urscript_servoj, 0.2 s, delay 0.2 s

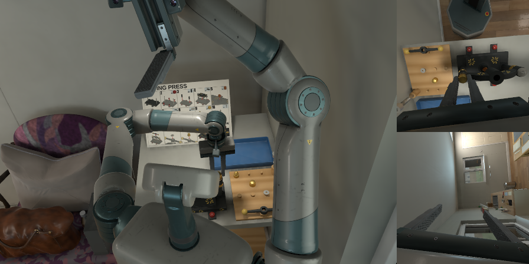R joints 144 -9 -47 62 51 87 54, -3 -6 1903, -93 -35 8, 1 -25 -97, 128. L joints 86 41 -87 113 -94 91 107, 557 194 1014, 0 0 -100, -59 81 0, 27. Torso joints 780. Base. Camera -316 -307 2119, 63 41 -66, 49 -87 -7
servoj([2.5116, -0.1525, -0.8223, 1.0895, 0.8894, 1.5132, 0.9338]) # right
rq_move(0) # right
servoj([1.4929, 0.7230, -1.5221, 1.9635, -1.6334, 1.5941, 1.8682]) # left
rq_move(201) # left
set_torso([0.780])
set_base([0.000, 0.000, 0.0000])

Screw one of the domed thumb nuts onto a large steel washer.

servoj([2.5129, -0.1533, -0.8220, 1.0851, 0.8897, 1.5148, 0.9363]) # right
servoj([1.5113, 0.7267, -1.5510, 1.9662, -1.6256, 1.5671, 0.7772]) # left
rq_move(255) # left
set_base([0.000, 0.000, -0.0004])
